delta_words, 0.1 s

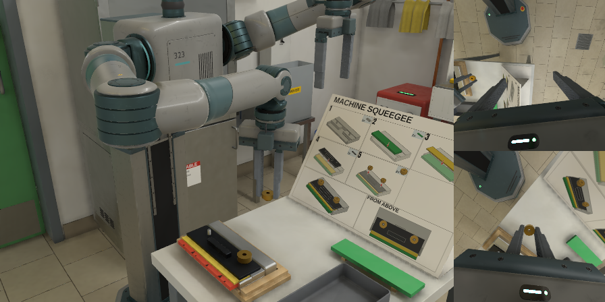R 86 484 886, -1 100 0, 95 1 -33, 29. L 280 283 1145, 0 100 0, 66 0 75, 128. Base. Camera 579, -1 39 92, 100 2 0

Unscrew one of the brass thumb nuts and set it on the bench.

R right 34 down 1 away 22 cw 26 close 29 L right 0 tipaway 0 B500500500
